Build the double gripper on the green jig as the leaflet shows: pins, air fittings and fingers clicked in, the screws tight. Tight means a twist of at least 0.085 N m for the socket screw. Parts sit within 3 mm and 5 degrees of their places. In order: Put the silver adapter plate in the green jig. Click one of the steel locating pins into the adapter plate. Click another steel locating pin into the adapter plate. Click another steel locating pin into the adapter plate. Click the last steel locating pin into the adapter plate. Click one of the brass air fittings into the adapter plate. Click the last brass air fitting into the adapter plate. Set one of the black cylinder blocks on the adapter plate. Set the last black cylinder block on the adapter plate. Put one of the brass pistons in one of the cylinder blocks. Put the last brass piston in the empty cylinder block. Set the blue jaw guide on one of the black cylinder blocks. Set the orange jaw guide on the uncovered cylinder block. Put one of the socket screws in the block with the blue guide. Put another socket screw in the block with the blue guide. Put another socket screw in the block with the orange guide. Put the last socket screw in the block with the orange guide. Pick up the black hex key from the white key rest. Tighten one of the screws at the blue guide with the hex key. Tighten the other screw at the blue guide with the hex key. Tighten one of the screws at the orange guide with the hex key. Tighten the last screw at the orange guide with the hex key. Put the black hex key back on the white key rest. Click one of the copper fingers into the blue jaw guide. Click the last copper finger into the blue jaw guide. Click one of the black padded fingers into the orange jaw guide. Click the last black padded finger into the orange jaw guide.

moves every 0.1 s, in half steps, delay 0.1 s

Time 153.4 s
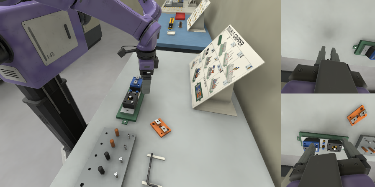C543 R506590355499600500514501401092e447499307 L515591442500600500472500404021e459479467

R551502378500450500500
R549504384500454500500
R545512393500458500500
R535534417498466499500
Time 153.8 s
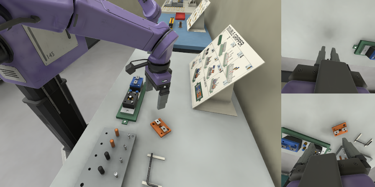C543 R514590337499600501538501408092e447504298 L515591442500600500472500404021e459479467

R525558443498476499500e512550477
R513578468498486499500e514550486
R505584487e516548493
R501572496
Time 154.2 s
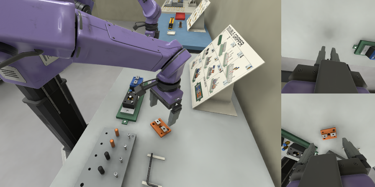C543 R519598326499600500553501415092e448512294 L515591442500600500472500404021e459479467

R500552500
R499528502
R499512502501500498500
hold
